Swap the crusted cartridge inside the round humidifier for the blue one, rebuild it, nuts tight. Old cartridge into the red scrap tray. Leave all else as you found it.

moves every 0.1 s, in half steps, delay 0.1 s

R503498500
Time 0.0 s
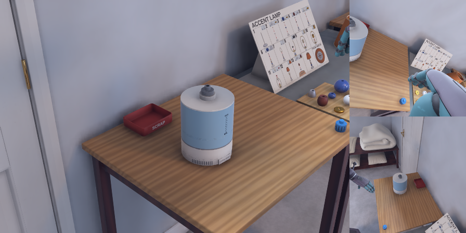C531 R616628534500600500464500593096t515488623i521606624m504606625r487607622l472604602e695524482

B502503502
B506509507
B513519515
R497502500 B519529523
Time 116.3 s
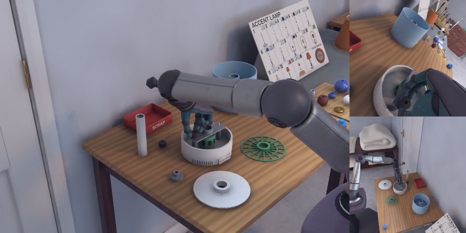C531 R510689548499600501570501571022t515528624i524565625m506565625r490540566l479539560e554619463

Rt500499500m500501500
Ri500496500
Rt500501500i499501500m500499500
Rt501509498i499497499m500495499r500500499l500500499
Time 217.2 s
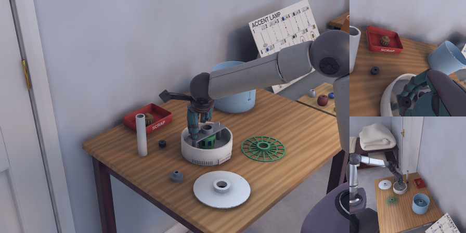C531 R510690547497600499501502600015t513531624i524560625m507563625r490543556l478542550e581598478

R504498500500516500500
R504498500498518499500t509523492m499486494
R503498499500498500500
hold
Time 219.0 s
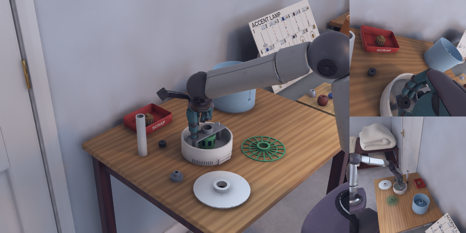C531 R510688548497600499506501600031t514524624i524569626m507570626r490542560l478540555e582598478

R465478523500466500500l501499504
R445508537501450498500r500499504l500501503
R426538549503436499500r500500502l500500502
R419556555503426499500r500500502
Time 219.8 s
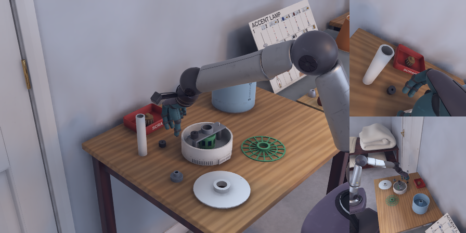C531 R492695559501600499449501586033t515523625i524571626m507571626r490540566l479539560e573604494

R467540524501462503500
R482526514501474503500
R491514507
hold
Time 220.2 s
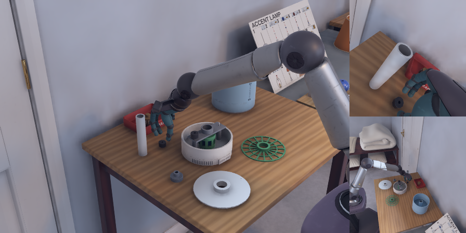C531 R486702563501600499433501574033t515523625i524571626m507571626r490540566l479539560e572607502

hold
hold
hold
R504506500
R503516499t500502500i500499500m500499500
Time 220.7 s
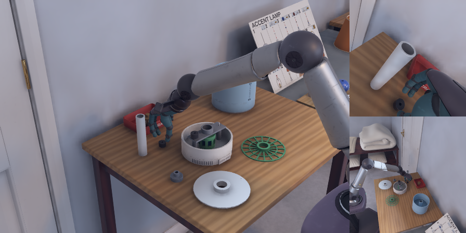C531 R486703564500600500431500572033t515523625i524571626m507571626r490540566l479539560e572608503

R503524499t501507499i500496499m499497499l500500499
R502528501t500506500i500494500m500495500l501500500
R502526501t500505500i500495500m500495500
R502520501t500503500i500496500m500495500
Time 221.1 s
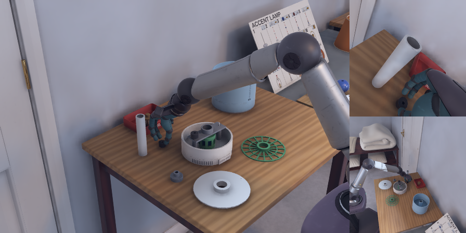C531 R486707564500600500431500572022t515529624i524566625m507567625r490540566l479539560e570609504

R503512499t500504500i500495500m500495500
Rt500502500i500495500m500495500
R503502499t500503499i499499499m500499499
Rt501512496i499496498m500496497r500501498l500501498
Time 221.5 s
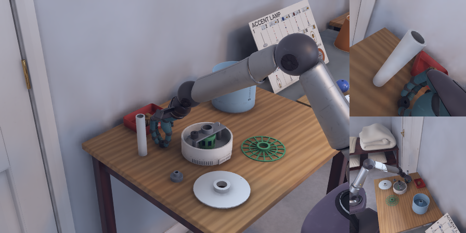C531 R486708564500600500431500572018t515529625i524563626m506563626r490540566l479539560e569609504

Rt502520493i498493497m499493496r500500497l500500497
Rt502521493i499491497m499491497r500500497
Rt502519494i498490497r500500497l501500497
Rm500491497r500500497
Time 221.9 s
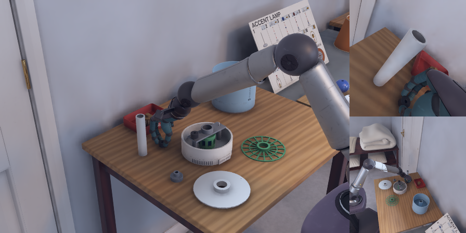C531 R486709563500600500431500572015t516532624i524563625m506563625r490540562l479539556e569609504

R502492501500496500500t501518494r500500497l501501498
R502480501500488500500r500500497l500500498
R506464500498468499500
R510446502498442499500r500501497l500500498
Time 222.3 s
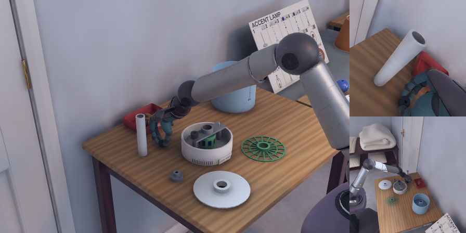C531 R486707563500600500428500570016t515532624i523563625m506563625r491540559l479540554e570609505

R519434501500418500500
R527424502500402500500
R538420502499392502500r499501499l500501499
R551420502499384504500
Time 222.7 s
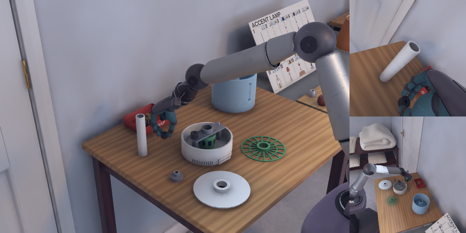C531 R489697563502600500404502527016t515532624i523563625m506563625r490541557l479540552e588609523

R562424504499378504500
R575432505499374504500i499490497r500502499l500501499
R584442504497374503500
R588452504497374501500
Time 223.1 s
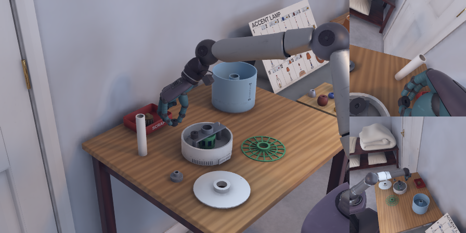C531 R499686564501600501407502462015t515532624i524563625m506563625r490543556l478541551e601617539

R593462503497374501500
R595472502498372499500
R597480503498372499500
R595486502497374497500
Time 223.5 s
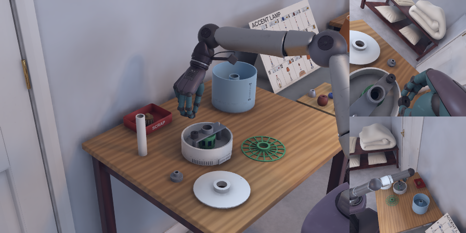C531 R513681564499600502452501412015t515532624i524563625m506563625r490543556l478541551e600626546

R594492501497380497500
R584496500497392497500
R571502499499408497500e477506498
R552504498499430497500e475484482
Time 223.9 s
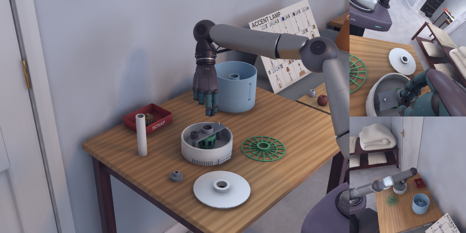C531 R527680565499600501510501401015t515532624i524563625m506563625r490543556l478541551e597630548

R535506498499452497500e470470467
R520504497499472497500e473472470
hold
hold
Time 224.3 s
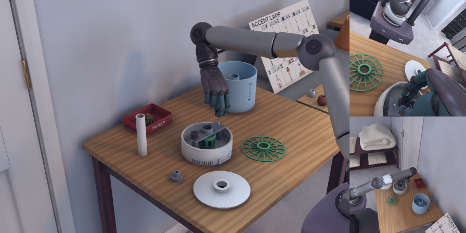C531 R531681565500600500531500405015t515532624i524563625m506563625r490543556l478541551e593625544

hold
hold
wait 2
R502502501t500518494
R502506501
